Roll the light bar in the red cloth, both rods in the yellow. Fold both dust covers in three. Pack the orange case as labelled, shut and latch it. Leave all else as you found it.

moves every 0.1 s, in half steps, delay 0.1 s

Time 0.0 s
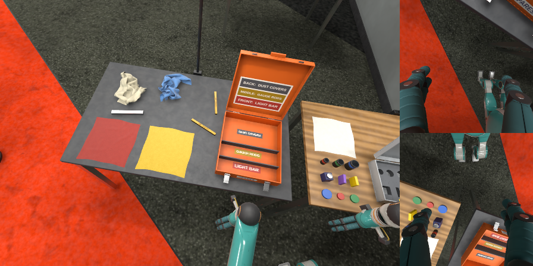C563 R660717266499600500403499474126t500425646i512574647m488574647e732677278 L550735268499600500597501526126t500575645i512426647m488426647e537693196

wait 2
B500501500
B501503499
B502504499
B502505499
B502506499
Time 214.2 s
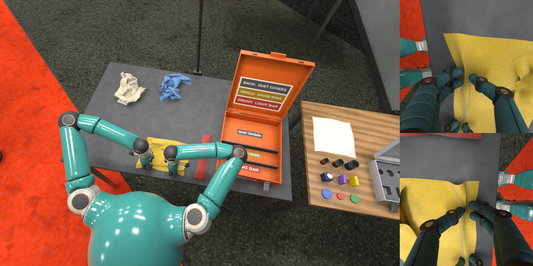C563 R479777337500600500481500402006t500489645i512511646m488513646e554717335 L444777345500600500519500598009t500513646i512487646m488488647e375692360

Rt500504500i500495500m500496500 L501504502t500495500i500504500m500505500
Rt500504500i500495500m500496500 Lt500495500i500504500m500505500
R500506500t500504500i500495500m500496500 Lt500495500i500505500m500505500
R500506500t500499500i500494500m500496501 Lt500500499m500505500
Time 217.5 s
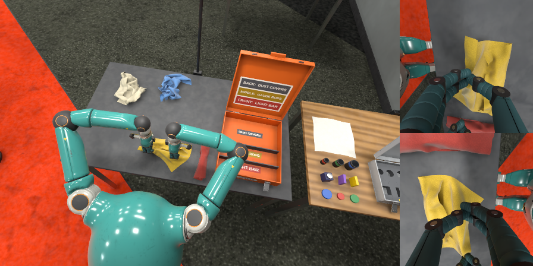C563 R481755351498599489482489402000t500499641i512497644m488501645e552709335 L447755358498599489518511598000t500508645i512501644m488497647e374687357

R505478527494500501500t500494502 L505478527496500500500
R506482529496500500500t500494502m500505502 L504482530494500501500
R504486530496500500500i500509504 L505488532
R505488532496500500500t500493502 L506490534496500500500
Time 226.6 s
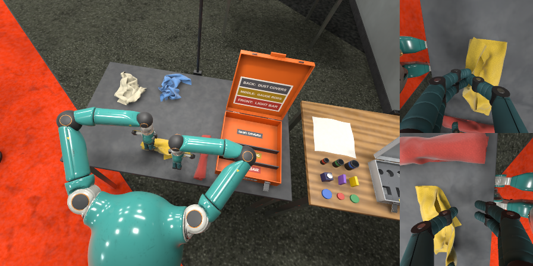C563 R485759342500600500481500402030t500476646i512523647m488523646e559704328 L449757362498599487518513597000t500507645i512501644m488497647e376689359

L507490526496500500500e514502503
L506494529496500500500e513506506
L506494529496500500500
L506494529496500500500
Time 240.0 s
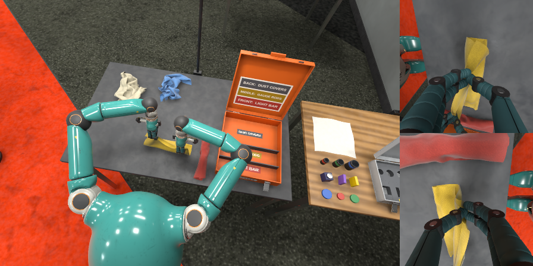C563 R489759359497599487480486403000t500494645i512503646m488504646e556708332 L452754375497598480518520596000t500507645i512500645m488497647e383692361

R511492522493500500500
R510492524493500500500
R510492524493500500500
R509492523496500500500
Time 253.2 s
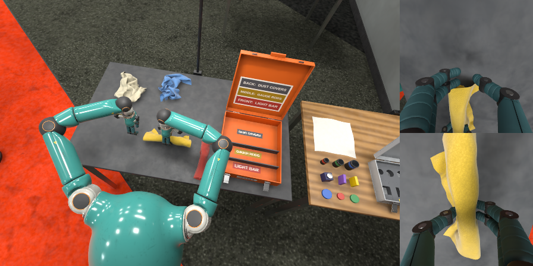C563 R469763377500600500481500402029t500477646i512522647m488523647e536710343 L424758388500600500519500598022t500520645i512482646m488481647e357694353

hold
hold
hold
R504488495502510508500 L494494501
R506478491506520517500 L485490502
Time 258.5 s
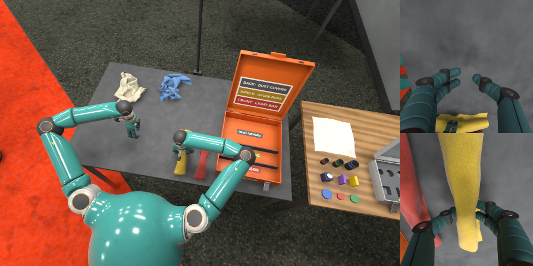C563 R491772361502599511401500517029t500477646i512523647m488522647e560708329 L426755382500600500519500598022t500520645i512482646m488481647e357692352

R512504497
hold
hold
hold
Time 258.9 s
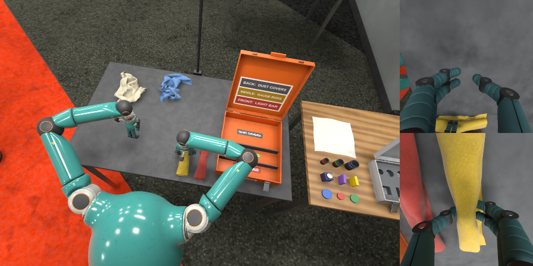C563 R493774360502600509401500517029t500477646i512523647m488522647e562709327 L426755382500600500519500598022t500520645i512482646m488481647e357692352

R500496500
hold
R500498500
R502502499498500501500
R502504499
R503504501498500501500
R503504501
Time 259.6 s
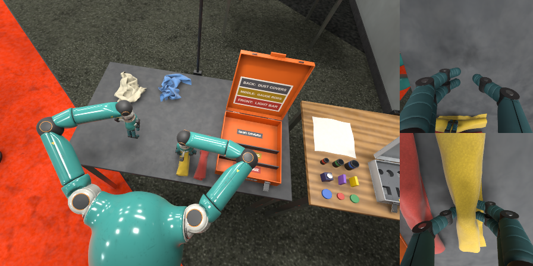C563 R494775360501600508401500517029t500477646i512523647m488523647e562710327 L426756382500600500519500598022t500520645i512482646m488481647e357692352

R503506501498500501500
R502506499
R503506501497500499500
R504506500497500499500
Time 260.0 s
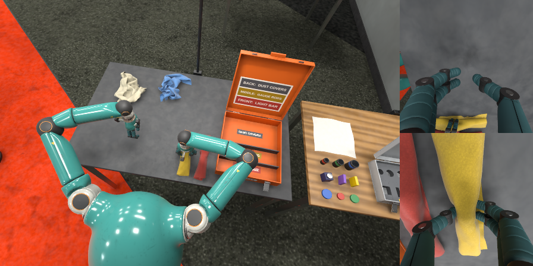C563 R494776360501600507401499517029t500477646i512523647m488523647e563711327 L426755382500600500519500598022t500520645i512482646m488481647e357692352

R503506498
R500496500500500500500
hold
hold
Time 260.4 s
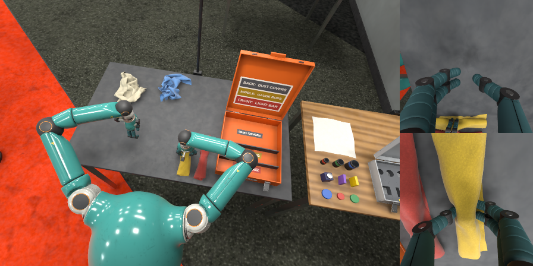C563 R494776360501600506401500517029t500477646i512523647m488523647e563711327 L426755382500600500519500598022t500520645i512482646m488481647e357692352

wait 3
R500502500
R499502498t500524490i500480493m500481493
Rt500507496i500495497m500496497
Rt500492499i500507499m500507499
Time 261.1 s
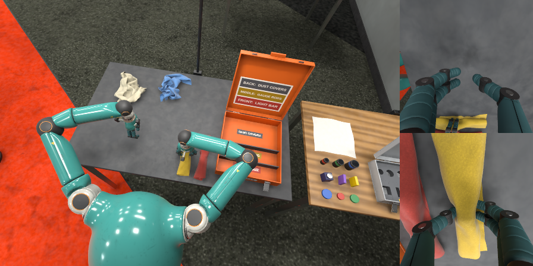C563 R494777360501600506401500517029t500477646i512523647m488523647e563711327 L426755382500600500519500598022t500520645i512482646m488481647e357692352

Rt500490500i500510499m500510500
Rt500488501i500511500m500511500
Rt500494501i500506500m500506500
Rt500498500i500501500m500501500
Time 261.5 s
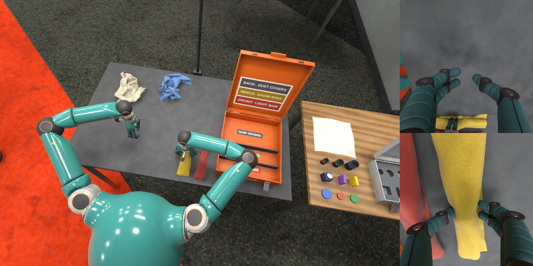C563 R494777360501600506401500517048t500467645i512532646m488532647e563711327 L426755382500600500519500598022t500520645i512482646m488481647e357692352

Rt500501500
hold
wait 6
R501484502498500501500
R501466502
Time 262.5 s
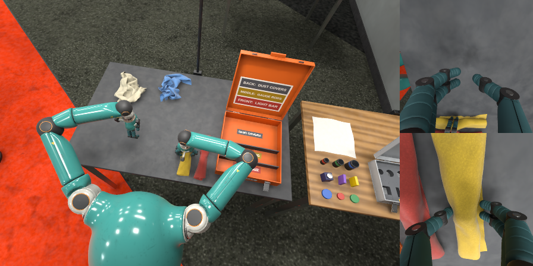C563 R494777360501600506401500517048t500467646i512532646m488532647e563711327 L426755382500600500519500598022t500520645i512482646m488481647e357692352

R500456504496500500500
R499454505
R496450509
R497446511502500499500
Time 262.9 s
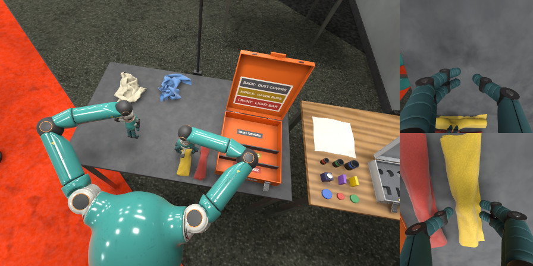C563 R494767361500600504401500517048t500467646i512532646m488532647e562708327 L426755382500600500519500598022t500520645i512482646m488481647e357692352

R497442514
R496440516504500500500e487466498
R496440516e487468498
R498442515
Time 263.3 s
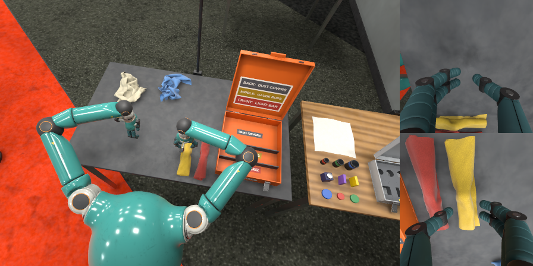C563 R493753365501600506401500517048t500467646i512532646m488532647e559700327 L426755382500600500519500598022t500520645i512482646m488481647e357692352

R498464508502500499500
hold
R500500500
hold
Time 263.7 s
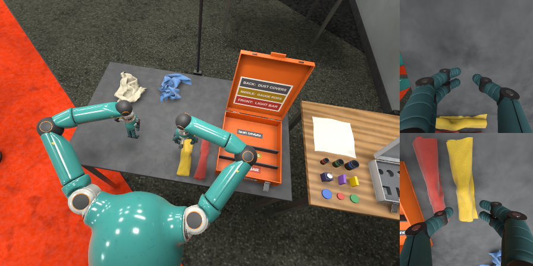C563 R493748366501600507401500517048t500467646i512532646m488532647e558699327 L426755382500600500519500598022t500520645i512482646m488481647e357692352

B501501500
B508505500
B521513500
B534521500
B542526500
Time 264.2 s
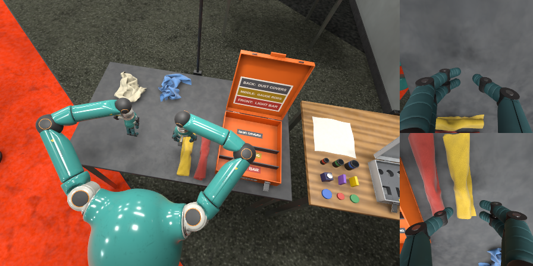C563 R490748374501600507401500517048t500467646i512532646m488532647e555699335 L423755390500600501519499598022t500520645i512482646m488481647e353692361

B543527500
B537524500
B525516499
B510507499
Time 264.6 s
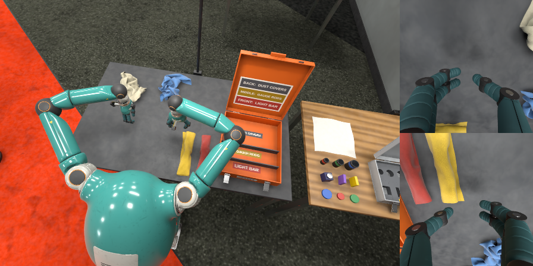C563 R483748391501600507401500517048t500467646i512532646m488532647e549699350 L415756407501600500519500598022t500520645i512482646m488481647e347692375

hold
hold
hold
hold
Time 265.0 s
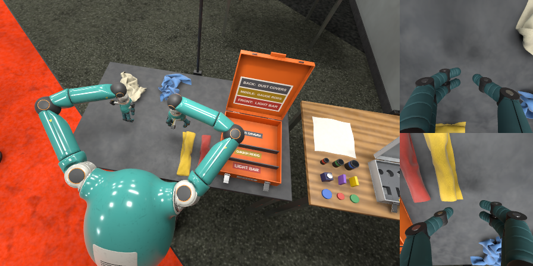C563 R483748391501600507401500517048t500467646i512532646m488532647e548699352 L415755407500600500519499598022t500520645i512482646m488481647e346692378

hold
hold
hold
hold
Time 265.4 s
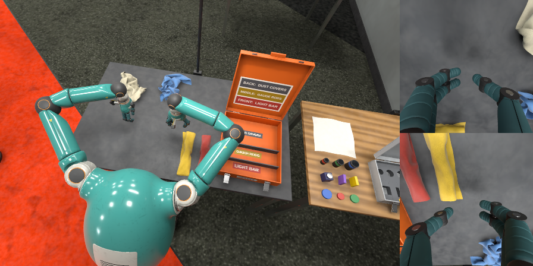C563 R483748392501600507401500517048t500467646i512532646m488532647e548699352 L415755408500600500519500598022t500520645i512482646m488481647e346692378

R505500520502490499500t500499500i500501500m500501500 L511498514502486499500t500505500i500494500m500495500
R509500539502478496500 L523496526502470496500t500513500i500486500m500486500
R510500548502474496500 L527494533504464495500t500513500i500486500m500486500
R510498548504474495500 L525494534504464495500
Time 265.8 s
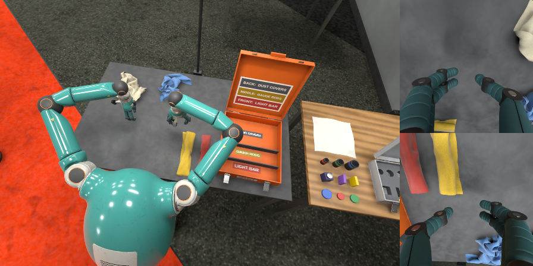C563 R484748397502600508400502507049t500466646i512533646m488532647e547700354 L418755411502600502505498600037t500528645i512474646m488474647e348692379

R510498548504476495500 L527494533504464495500
R510498548504476495500 L527494533504466495500
R510500548504474495500 L527496533504466495500
R510500548504474495500 L527496533504464495500
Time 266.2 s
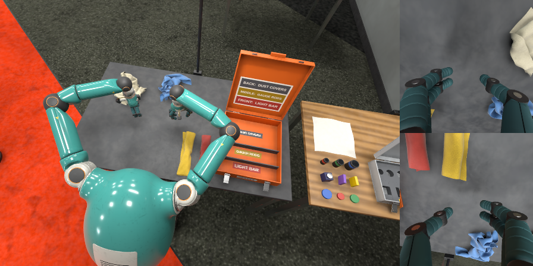C563 R486748409504599512401506486050t500466646i512533646m488533647e543702357 L425753420505600506476495597050t500534645i512467646m488467647e355691382

R510500548504474495500e488498507 L529494532504464495500
R510498548504474495500 L529494532504466495500
R512498547505476497500 L526494531504466495500e534488505
R510500548505476497500 L526494531504464495500e534490505
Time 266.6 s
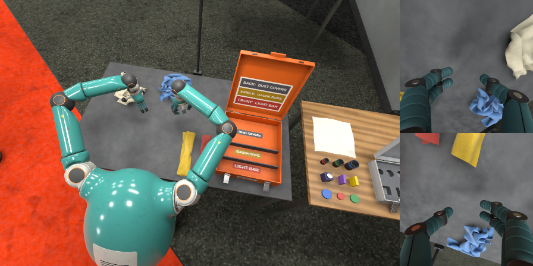C563 R488747418505599515405509470050t500466646i512533646m488533647e540702359 L430753426506599510454494589050t500534645i512467646m488467647e360691384

R510500548504474495500 L527494533504464495500
R510500548504474495500 L527496533504464495500
R510500548504476495500 L527496533504466495500
R512498547504476495500 L529494532504466495500
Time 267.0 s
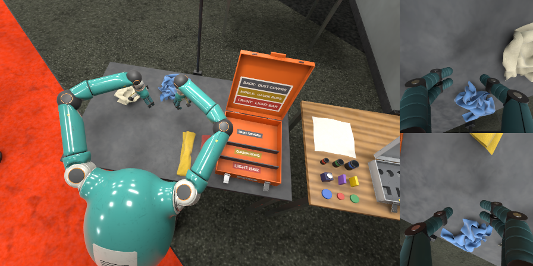C563 R491747428505598518413513453050t500466646i512533646m488533647e537703362 L436751433506599514432494573050t500534645i512467646m488467647e367690385

R511498545504474495500 L529494532504464495500
R510500548505474497500 L527494533505464497500
R510500548505474497500 L527494533505466497500
R510500543504476495500 L525496529504468495500
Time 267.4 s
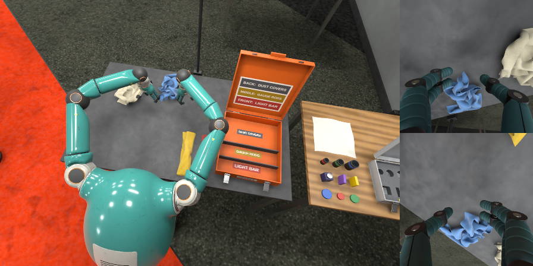C563 R493747440504597522425518436050t500466646i512533646m488533647e531705365 L443750441504598519414494550050t500534645i512467646m488467647e378690387

R505498527502486496500 L516498518502480496500
hold
hold
R502500499 L499500498500500500500
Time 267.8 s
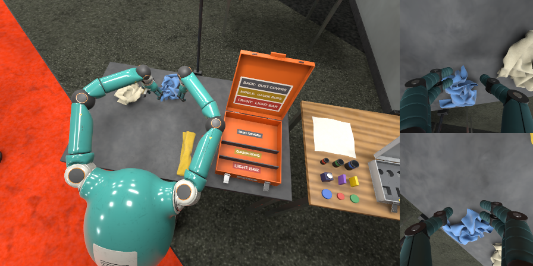C563 R494747444504597523430520431050t500466646i512533646m488533647e529705367 L445750443504598520409495542050t500534645i512467646m488467647e381691388

hold
hold
B500501500
B499506500
B499513500
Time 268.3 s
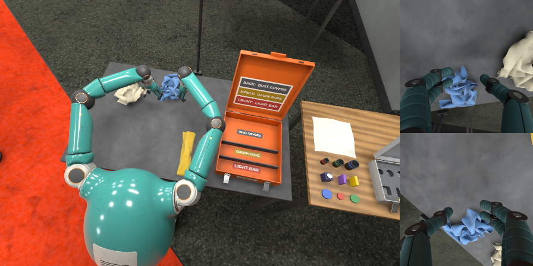C563 R494747443505597523430520432050t500466646i512533646m488533647e529705366 L445750443504598520409495542050t500534645i512467646m488467647e381691388

B499521500
B498526500
B498530500
B498533499
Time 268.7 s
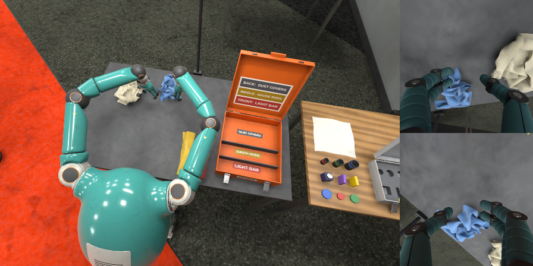C563 R485747444504597523430520432050t500466646i512533646m488533647e518705367 L435750444504598520409495542050t500534645i512467646m488467647e370691389

B498534499
B498534500
B498532500
B498528500
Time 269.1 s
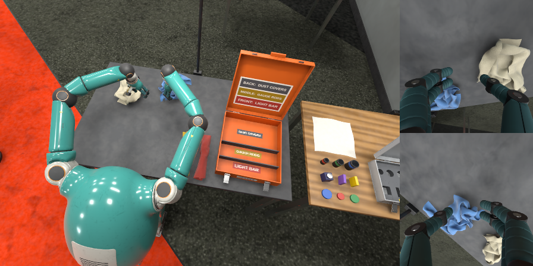C563 R470747446505597523430520432050t500466646i512533646m488533647e503705369 L421749446504598520409495542050t500534645i512467646m488467647e356691390

B499523500
B499517500
B499511500
hold
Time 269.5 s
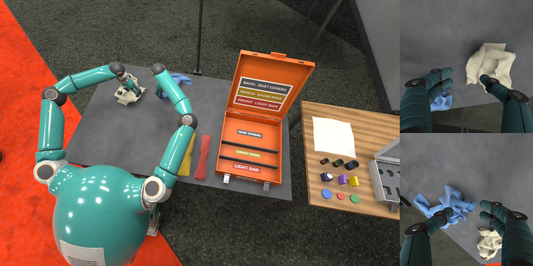C563 R461747447505597523430520432050t500466646i512533646m488533647e496705370 L412750447504598520409495542050t500534645i512467646m488467647e349691391

hold
L503500501
hold
hold
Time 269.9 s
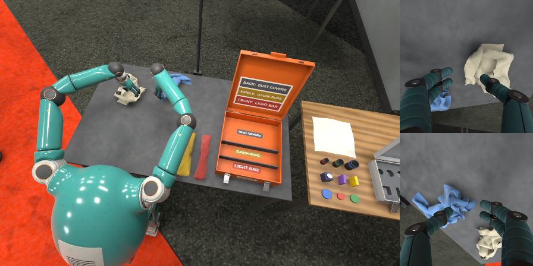C563 R461747447505597523430520432050t500466646i512533646m488533647e495705370 L411749447504598520409495542050t500534645i512467646m488467647e348691391

hold
hold
R500502500500502500500t500501500i500499500m500499500
R496508505499514503500t500509500i500491500m500491500
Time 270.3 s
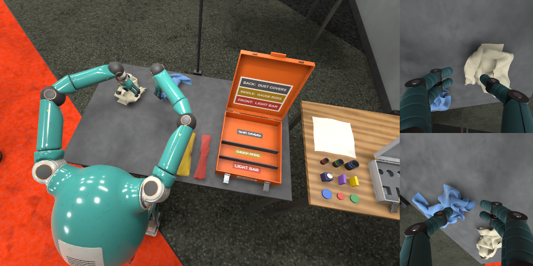C563 R461747447505597523430520432050t500466646i512533646m488533647e495705370 L411749447504598520409495542050t500534645i512467646m488467647e348691391

R489514509500528507500t500504500i500497500m500497500
R487518510500536507500t500513497i500490498m500490498
R487518510500536507500t500505500i500495500m500495500
R490518511500536507500
